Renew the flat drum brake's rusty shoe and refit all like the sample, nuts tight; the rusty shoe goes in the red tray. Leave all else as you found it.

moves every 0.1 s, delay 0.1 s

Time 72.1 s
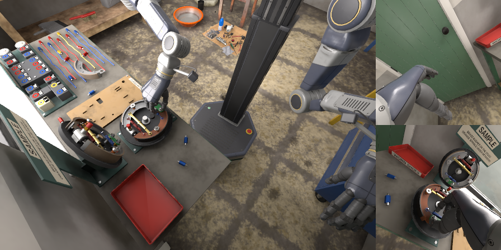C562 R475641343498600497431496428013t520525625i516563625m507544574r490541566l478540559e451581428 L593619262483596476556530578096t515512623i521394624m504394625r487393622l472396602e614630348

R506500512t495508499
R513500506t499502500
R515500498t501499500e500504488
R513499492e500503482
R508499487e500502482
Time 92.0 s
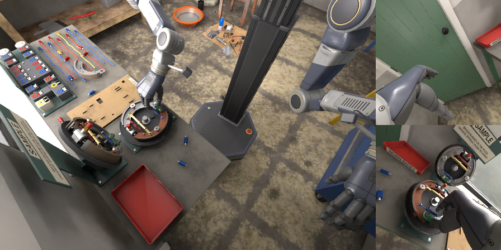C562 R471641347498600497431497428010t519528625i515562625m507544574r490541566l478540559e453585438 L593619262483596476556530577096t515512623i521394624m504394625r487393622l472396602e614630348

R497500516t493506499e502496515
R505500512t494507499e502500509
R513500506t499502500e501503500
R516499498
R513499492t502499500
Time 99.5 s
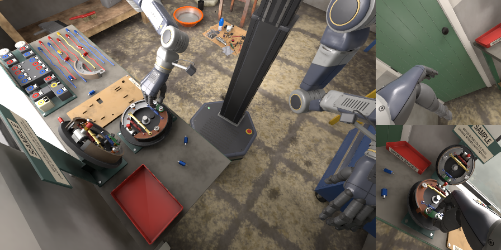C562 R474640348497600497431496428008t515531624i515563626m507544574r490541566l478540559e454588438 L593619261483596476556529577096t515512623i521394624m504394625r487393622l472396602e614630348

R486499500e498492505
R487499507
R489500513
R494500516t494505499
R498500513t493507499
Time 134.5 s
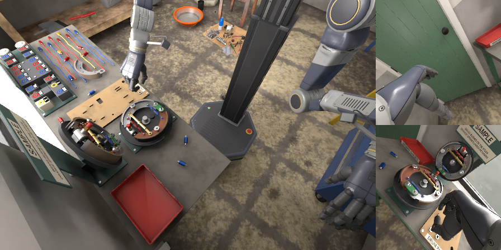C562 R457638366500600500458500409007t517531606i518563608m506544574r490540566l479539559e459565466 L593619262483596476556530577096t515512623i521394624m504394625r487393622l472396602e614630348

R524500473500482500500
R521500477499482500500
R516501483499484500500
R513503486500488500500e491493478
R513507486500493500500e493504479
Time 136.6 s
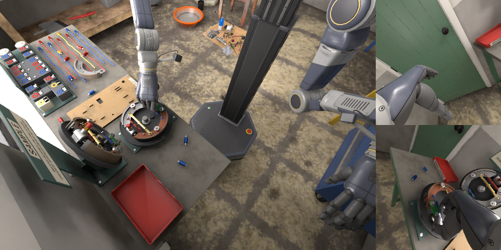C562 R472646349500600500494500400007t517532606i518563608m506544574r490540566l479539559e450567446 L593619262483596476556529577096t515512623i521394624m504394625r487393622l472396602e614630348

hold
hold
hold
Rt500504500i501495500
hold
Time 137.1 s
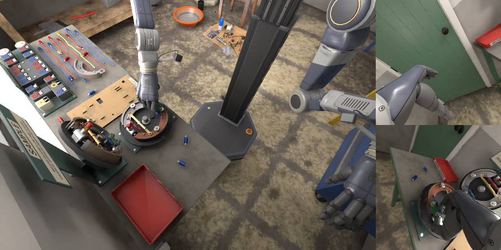C562 R472646349500600500494500400008t517531606i518563608m506544574r490540566l479539559e450567446 L593619262483596476556529577096t515512623i521394624m504394625r487393622l472396602e614630348

Rt500504500i501495500
Ri500495500
Rt500497500i500497500
Rt500499499i500498498
Rt501502498i501497497m500500497r500500497l500500498
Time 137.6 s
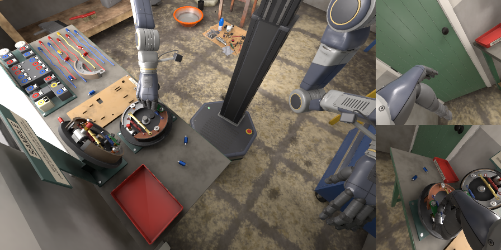C562 R472645349500600500494500400002t517533606i518557609m506544574r490540566l479539559e450567446 L593619262483596476556529577096t515512623i521394624m504394625r487393622l472396602e614630348

hold
Ri500496498m500500497r500500497l501500497
Rt500503500i500498500m500500497r500500497
R501498501t500502500m500500497r500500497l501501498
R501494501t499501500m500500497l500500498
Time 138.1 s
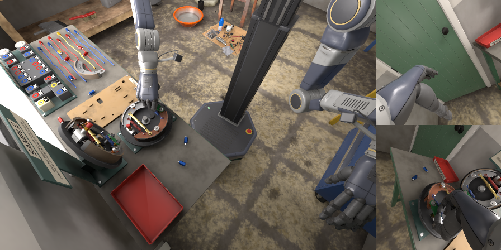C562 R472646350500600500494500400000t518535605i519554607m506544570r490540562l479540556e450567446 L593619262483596476556530577096t515512623i521394624m504394625r487393622l472396602e614630348

R501491501i500498500r500501498l500501498
R500490501t499502500l500500499
R498489503t500502500r500501500
R494487508i500499500l500500501
R491489512500503500500t500501501i500499501m500500507r500499506l500499506
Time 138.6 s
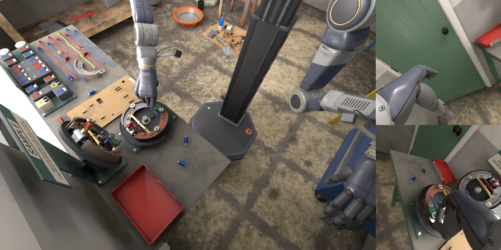C562 R471641350500600500494500400000t517537605i519553607m506544567r490541560l479540554e450564447 L593619262483596476556529577096t515512623i521394624m504394625r487393622l472396602e614630348

R493494509500504500500t500504501i500498501r500499506
R498498504
Rt500504500
Rt500501499i500498499
R504498497500499500500t500499499i500499499
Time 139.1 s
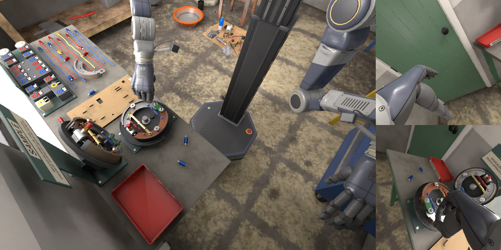C562 R468639353500600500490500400000t517540607i519552609m507544574r490540566l479539560e451561451 L593619262483596476556529577096t515512623i521394624m504394625r487393622l472396602e614630348

R509495491500497500500t500495500i499504499
R510498490t500492501i499509499
R507505494t501493500i499510500
R504507498t500495500
hold
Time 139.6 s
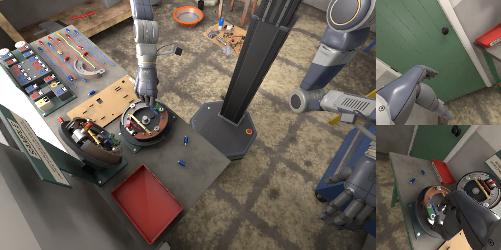C562 R472639350500600500493500400005t518532607i518561608m507544574r490540566l479539560e450562447 L593619261483596476556529577096t515512623i521394624m504394625r487393622l472396602e614630348

R501500501
hold
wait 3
R501501500
R501504500500499500500
R500508501
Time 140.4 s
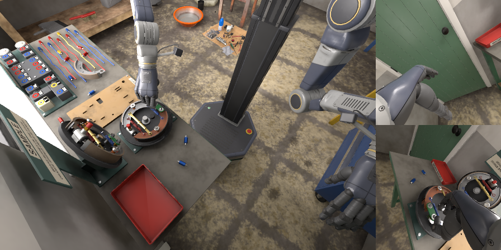C562 R472640350500600500493500400007t517531607i518563608m507544574r490540566l479539560e450564446 L593619262483596476556529577096t515512623i521394624m504394625r487393622l472396602e614630348

R501510501
R501509501
R500506501
R500504500
R501504500
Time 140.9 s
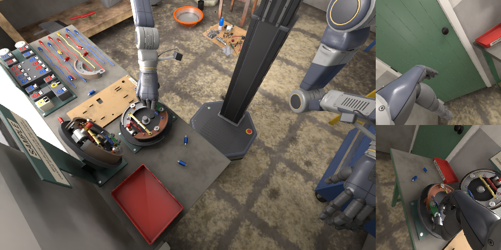C562 R472645350500600500494500400007t517531607i518563608m507544574r490540566l479539560e450567446 L593619262483596476556529577096t515512623i521394624m504394625r487393622l472396602e614630348

R501503501
hold
hold
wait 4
Rt500504501i500495500
hold
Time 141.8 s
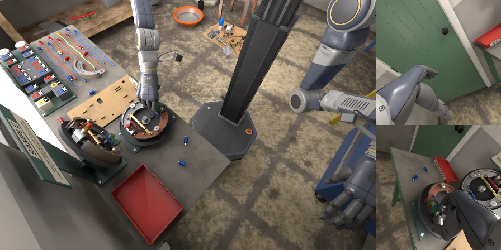C562 R472646350500600500494500400007t517532606i518562608m507544574r490540566l479539560e450568446 L593619262483596476556529577096t515512623i521394624m504394625r487393622l472396602e614630348

Rt500504500i500495500
Rt500501500i500501499
Rt501499499i501498498m500500499l500500499
Rt501501499i501497498m500500497r500500497l501500497
hold
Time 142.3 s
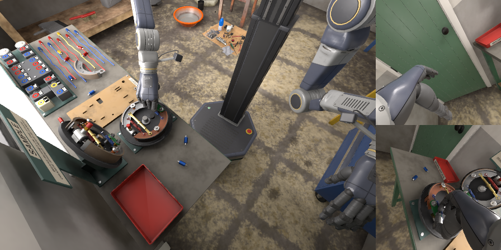C562 R472646350500600500494500400001t517535606i518559607m507544574r490540566l479539560e450568446 L593619262483596476556529577096t515512623i521394624m504394625r487393622l472396602e614630348

Ri500497499m500500497r500500497
R501497500t500502500i500497500m500500497r500500497l500500498
R501494500m500500497r500500497l500500498
R501491500m500500497r500500497l500500498
R501489501i500499500m500500497r500501498l500501498
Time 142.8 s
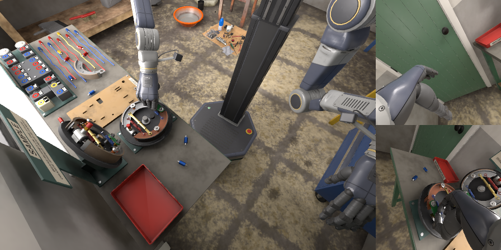C562 R472645350500600500494500400000t518536606i519555607m507544569r490540561l479539556e450567446 L593619262483596476556529577096t515512623i521394624m504394625r487393622l472396602e614630348

R498488504e499486503
R493487508i500499500m499500500r499502500l500501500e500480507
R490489512500503500500t500499501i500501501m500500504r499500503l500499503e503485511
R494495509500504500500t499503501i500497501m500500508r500499507l500499506e503496509
R499499504t499504501m500500507r500499506e501500502
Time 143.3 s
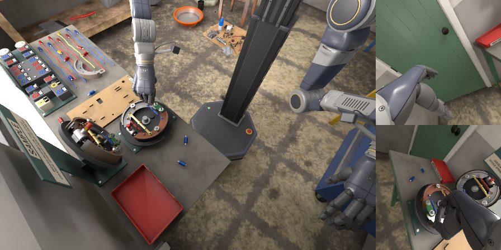C562 R469639352500600500492500400000t518537605i519553607m506544568r490541560l478540555e451560449 L593619262483596476556530577096t515512623i521394624m504394625r487393622l472396602e614630348

hold
Rt500499500i499503500
R505498496500499500500t501491500i499511499
R510495491500497500500
R510498491
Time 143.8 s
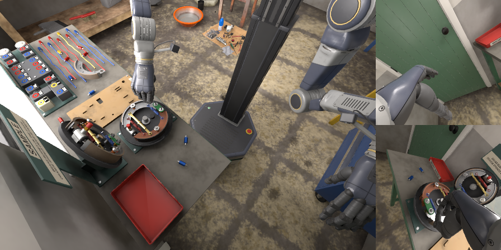C562 R469638353500600500491500400000t517538606i519555608m506544574r490540566l478539560e451560450 L593619262483596476556529577096t515512623i521394624m504394625r487393622l472396602e614630348

R506505494t500498500
R503507498
hold
hold
hold
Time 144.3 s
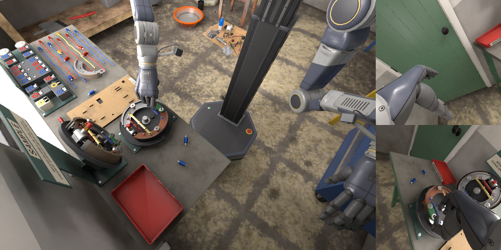C562 R472640350500600500493500400007t518531606i518563607m506544575r490540566l478539560e450563446 L593619262483596476556529577096t515512623i521394624m504394625r487393622l472396602e614630348

hold
hold
R500500500
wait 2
R501506501
R500512502
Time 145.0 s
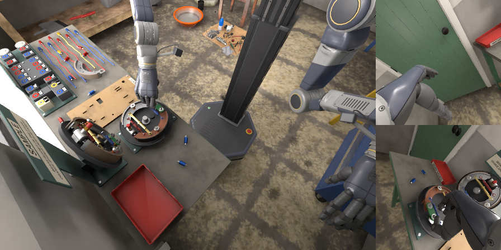C562 R472640350500600500493500400007t518531606i518563607m506544575r490540566l478539560e450563446 L593619262483596476556529577096t515512623i521394624m504394625r487393622l472396602e614630348

R500512502
R500508501
R501505501
R501504501
hold
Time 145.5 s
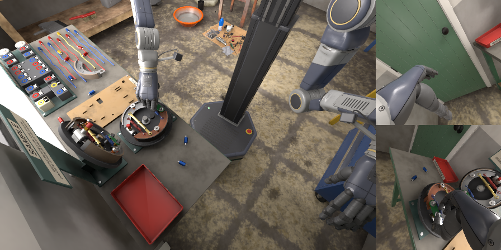C562 R472645350500600500493500400007t518531606i518563607m506544575r490540566l478539560e450567446 L593619262483596476556529577096t515512623i521394624m504394625r487393622l472396602e614630348

R500501500
hold
R501500501
Ri500500501
hold
Ri499500501
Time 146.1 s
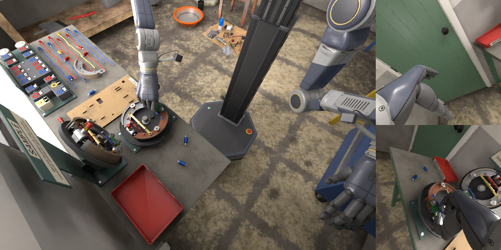C562 R472646350500600500493500400007t518531606i518563607m506544575r490540566l478539560e451568446 L593619262483596476556529577096t515512623i521394624m504394625r487393622l472396602e614630348

hold
hold
R500500501498499501500
R500500501496499501500
R501500501497500500500
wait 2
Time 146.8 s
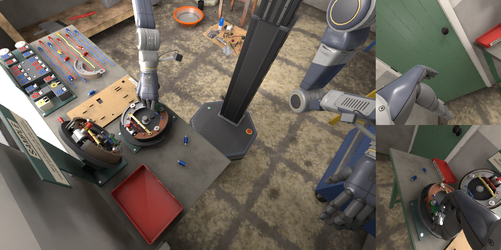C562 R472646350500600496494496400007t518531606i518563608m506544575r490540566l478539560e452569449 L593619262483596476556529577096t515512623i521394624m504394625r487393622l472396602e614630348

hold
Rt500505500i501495500
hold
Ri501495500
Rt500500499i500499499
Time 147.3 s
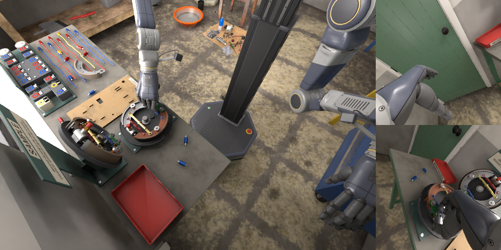C562 R472646350500600496493496400004t518533607i518560609m506544574r490540566l478539560e452569449 L593619262483596476556530577096t515512623i521394624m504394625r487393622l472396602e614630348

Rt500502498i500496498m500500498r500500498l501500498
Rt500503497i500496497m500500497r500500497
Rt500504498m500500497l501500497
Ri501496498m500500497r500500497
Rm500500497r500500497l500500498
Rm500500497r500500497l500500498
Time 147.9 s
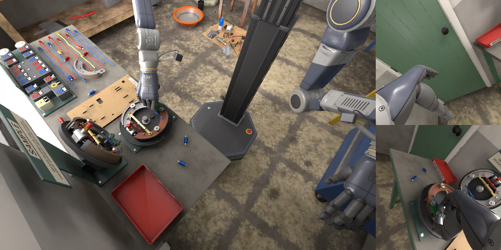C562 R472646350500600496493496400004t518533606i518560608m506544571r490540563l479539557e452570449 L593619262483596476556529577096t515512623i521394624m504394625r487393622l472396602e614630348

R500497500
R500494500m500500497r500501497l501501498
R501491500
R501489501
R497488504m500501498r500501499l500501498
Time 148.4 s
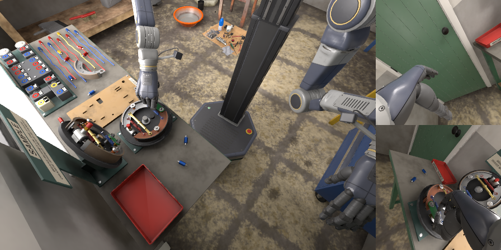C562 R472643350500600497493497400004t518533606i518560608m506544566r490541559l479540554e451568449 L593619262483596476556529577096t515512623i521394624m504394625r487393622l472396602e614630348

R492487510e500477508
R489489514500504500500e503482513
R488494516500509500500r499501499
R483497521500514500500
R475499530500517500500
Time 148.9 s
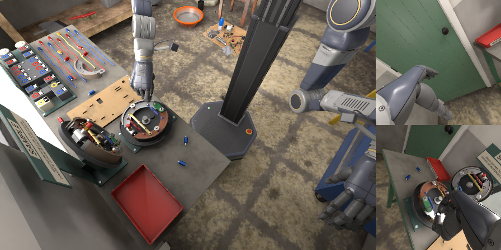C562 R466638356499600496484496401005t518533606i518560608m506545565r490542558l479541552e453562455 L593619262483596476556529577096t515512623i521394624m504394625r487393622l472396602e614630348

R468500537501519500500
R467500539501519500500
R469500537500518500500e522498529
R471502534501518500500e519501522
R475505529501519500500e517509517
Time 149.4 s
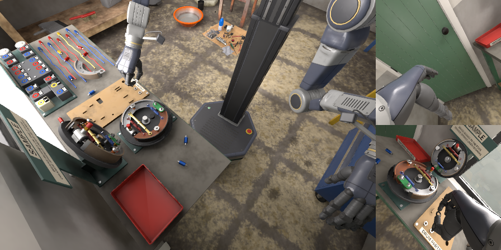C562 R449639375499600497452497413005t518533606i518560608m506545565r490542557l479541552e464563473 L593619262483596476556530577096t515512623i521394624m504394625r487393622l472396602e614630348

R479508524501519500500
R481515522501515500500
R481526523500508500500
R484533520500503500500
R490533513500501501500
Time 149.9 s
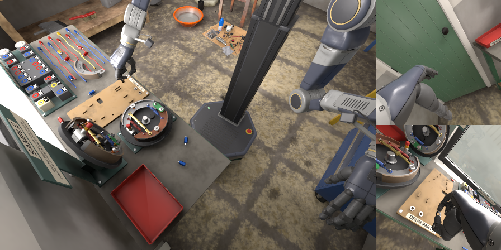C562 R437648388499600499431498428005t518533606i518560608m506545565r490542557l479541552e472570480 L593619262483596476556529577096t515512623i521394624m504394625r487393622l472396602e614630348

R496528506
R499520502
R501513501
R501509500
R501505501
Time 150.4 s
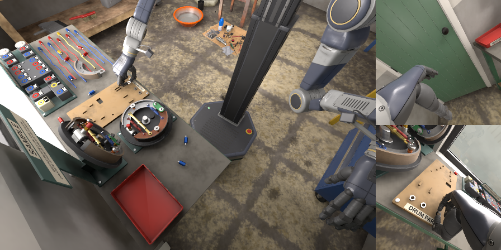C562 R435660390498600499431498428005t518533606i518560608m506545565r490542557l479541552e475579480 L593619262483596476556529577096t515512623i521394624m504394625r487393622l472396602e614630348

hold
hold
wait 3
R501499499
hold
hold
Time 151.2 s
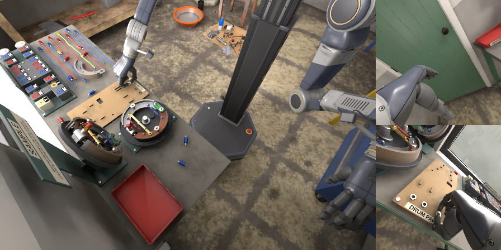C562 R435661390498600499431498428005t518533606i518560608m506545565r490542557l479541552e475580479 L593619262483596476556529577096t515512623i521394624m504394625r487393622l472396602e614630348

hold
Rt500502499i500498499
Rt500499500i500499500
Rt500498500i500502500
Rt500498500
Rt500499500i500503500m500500501r500500501l500499501
Rm500499505r500500502
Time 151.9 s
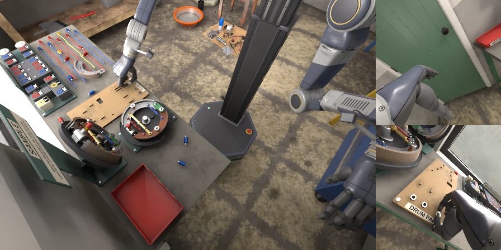C562 R435661390498600499431498428007t518531606i518561608m506545565r490542557l479541552e475580479 L593619262483596476556529577096t515512623i521394624m504394625r487393622l472396602e614630348

Rm500499507r501497504l500498505
Rm500499507r500499506e496495499
R501495501
R501488500i499500500m500500503r500501503l501500503
R502480499r500500502
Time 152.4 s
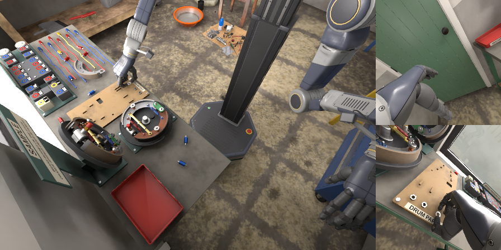C562 R435660390498600499431498428008t518531606i518563608m506544573r490540563l478539557e474578479 L593619262483596476556529577096t515512623i521394624m504394625r487393622l472396602e614630348

R504474498r500500502
R507468494l500500501
R513465487
R518468481500503500500
R520478479500509500500
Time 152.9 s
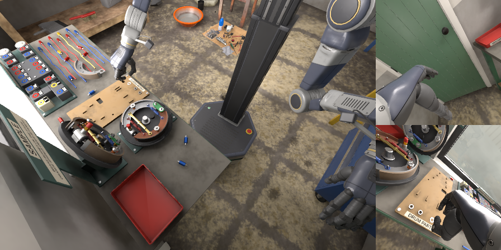C562 R438646387498600499431498428008t518531606i518563608m506544574r490541566l479539559e473571480 L593619262483596476556530577096t515512623i521394624m504394625r487393622l472396602e614630348

R521487477500514500500e488526480
R524491474500516500500
R528494470500517500500
R531498466500517500500
R533500464500516500500e481534435
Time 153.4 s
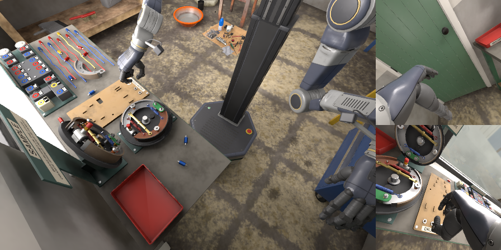C562 R450638373498600499415498447008t518531606i518563608m506544574r490541566l478539559e466585467 L593619262483596476556529577096t515512623i521394624m504394625r487393622l472396602e614630348

R534500463501516501500e485531428
R534500464501517501500e493528425
R534500465500517500500e502524426
R530501470500515500500e508518436
R522502478500513500500
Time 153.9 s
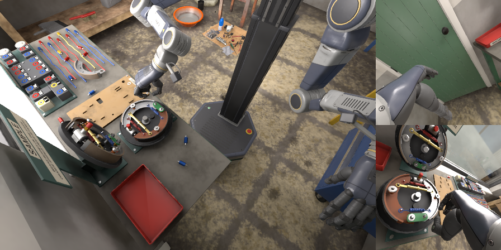C562 R468638353497600499403497476008t518531606i518563608m506544574r490541566l478539559e461601429 L593619261483596476556529577096t515512623i521394624m504394625r487393622l472396602e614630348

R516504485500509500500
R513508488
R509511491
R504510495
R502508499500500500500
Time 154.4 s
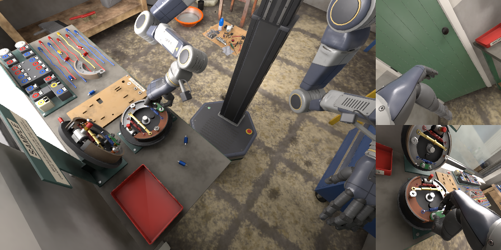C562 R477642344497600500401497489008t518531606i518563608m506544574r490541566l478539559e466606413 L593619262483596476556529577096t515512623i521394624m504394625r487393622l472396602e614630348

R501506501
R500504501
hold
hold
hold
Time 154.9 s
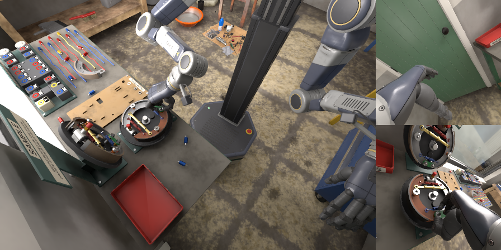C562 R478645344497600500401497489008t518531606i518563608m506544574r490541566l478539559e467607413 L593619262483596476556529577096t515512623i521394624m504394625r487393622l472396602e614630348

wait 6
R500500502
hold
hold
hold
R500501501
R500501502
R500502502
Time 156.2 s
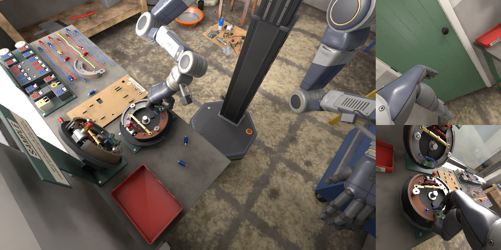C562 R478645344497600500401497489008t518531606i518563608m506544574r490541566l478539559e467608414 L593619262483596476556529577096t515512623i521394624m504394625r487393622l472396602e614630348

R500502501
hold
hold
hold
hold
hold
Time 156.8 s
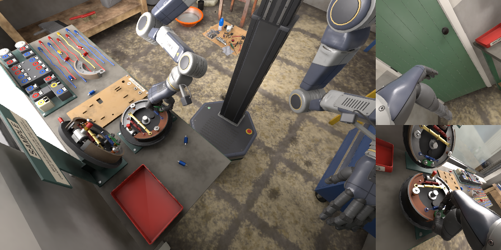C562 R477646344497600500401497489007t517531606i518563608m506544574r490541566l478539559e467608414 L593619262483596476556529577096t515512623i521394624m504394625r487393622l472396602e614630348

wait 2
Rt500505500i501495500
hold
Ri501495500
R500501501t500499499i500499499
Rt500502498i500497498m500500499r500500499l500500499
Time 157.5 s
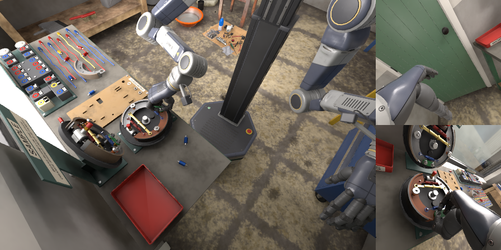C562 R477646344497600500401497489004t517533607i518560609m506544574r490541566l478539559e467608414 L593619262483596476556530577096t515512623i521394624m504394625r487393622l472396602e614630348

Rt501503498i501496498m500500497r500500497l501500497
hold
Rm500500497r500500497
R500500501i500496498m500500497r500500497l501500498
hold
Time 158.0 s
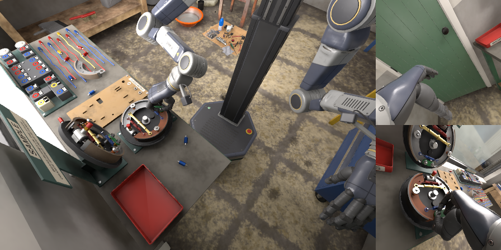C562 R477646344497600500401497490004t518533606i519560608m506544571r490541563l479539556e468608414 L593619262483596476556530577096t515512623i521394624m504394625r487393622l472396602e614630348

R500497501m500500497r500500497l500500498
R500494501
R500491501t500503498m500500497r500501497l500501498e496495496
R500489501
R497488504
